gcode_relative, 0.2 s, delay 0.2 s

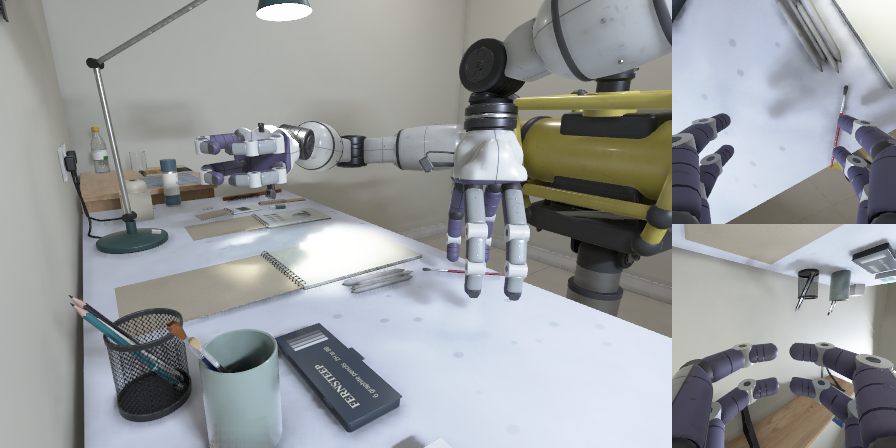R 954 -183 985, 71 71 -5, -71 71 0, 16, tips 29 -21 210, 29 21 210, -29 21 211, -29 -21 210. L 565 92 811, 7 10 -99, -57 -81 -12, 179, tips 30 102 235, 29 -102 235, -29 -102 235, -29 101 235. Camera 1080 550 1082, -43 -86 -28, -89 45 -1

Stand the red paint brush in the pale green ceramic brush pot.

T1 G91 G1 X0.0 Y0.0 Z0.0 A0.0 B0.0 C0.0 S15.8
T2 G91 G1 X-0.2 Y-15.7 Z-2.5 A-0.6 B0.2 C0.0 S151.9
T2 M100 (thumb) 0.0 -5.4 0.1
T2 M100 (index) 0.0 7.6 -0.1
T2 M100 (middle) 0.0 7.6 -0.1
T2 M100 (ring) 0.0 -8.3 -0.1
